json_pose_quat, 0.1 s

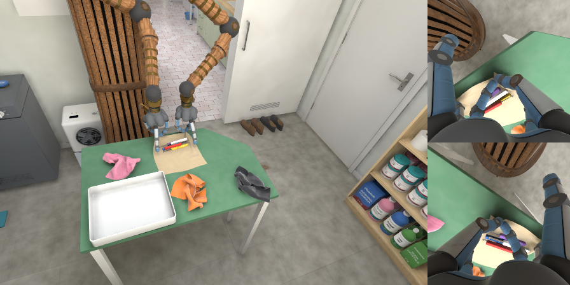R 347 141 882, 0 0 -100, 18 98 0, 0, tips 0 1 176, 122 0 175, 1 16 176, -115 0 177. L 344 314 881, 0 0 -100, -17 98 0, 0, tips 0 1 176, 116 0 177, 0 -18 177, -116 0 177. Base. Camera 1378 15 1860, -64 30 -70, 34 94 9
{"right": {"position": [0.347, 0.141, 0.882], "rotation": [0.002, -0.089, -0.996, 0.001], "gripper": 0.000, "thumb": [0.000, 0.001, 0.176], "index": [0.122, 0.000, 0.175], "middle": [0.001, 0.016, 0.176], "ring": [-0.115, 0.000, 0.177]}, "left": {"position": [0.344, 0.314, 0.881], "rotation": [0.001, -0.088, 0.996, 0.001], "gripper": 0.000, "thumb": [0.000, 0.001, 0.176], "index": [0.116, 0.000, 0.177], "middle": [0.000, -0.018, 0.177], "ring": [-0.116, 0.000, 0.177]}, "base": [0.000, 0.000, 0.000]}

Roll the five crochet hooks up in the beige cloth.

{"right": {"position": [0.352, 0.140, 0.884], "rotation": [0.005, -0.089, -0.996, 0.002], "thumb": [0.000, 0.011, 0.169], "middle": [0.000, 0.000, 0.167]}, "left": {"position": [0.347, 0.314, 0.884], "rotation": [-0.007, -0.088, 0.996, 0.001], "thumb": [0.000, -0.010, 0.169], "middle": [0.000, 0.000, 0.167], "ring": [-0.115, 0.000, 0.177]}}
